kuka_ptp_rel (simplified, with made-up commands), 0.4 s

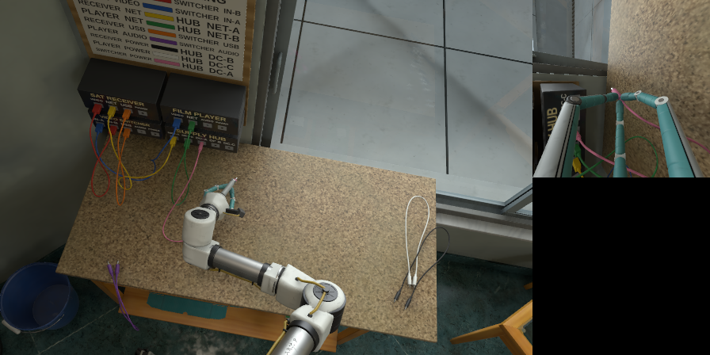R joints 60 35 -92 105 11 -80 -66, 689 -127 131, 72 -17 -67, -55 44 -71, 5, tips 0 -13 200, 7 1 198, -7 1 199. Torso joints 448. Base. Camera 99 -202 1419, 45 -3 -89, 11 -99 8

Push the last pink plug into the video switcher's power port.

PTP_REL {A1 -1.31, A2 -2.78, A3 0.71, A4 4.75, A5 -4.50, A6 2.06, A7 2.42}
GRIP(2.5)
